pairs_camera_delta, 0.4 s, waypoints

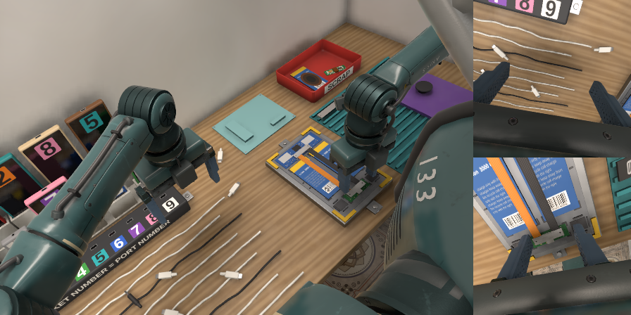R 239 40 726, 16 63 76, 86 -47 21, 57. L -87 68 657, 16 63 76, 76 -57 32, 110. Base. Camera 655, -16 -63 -76

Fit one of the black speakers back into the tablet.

R: position x=+23 y=-32 z=+19 rotation rx=+4.7 ry=+16.5 rz=+20.2 grip=-27 | L: position x=+0 y=+0 z=+0
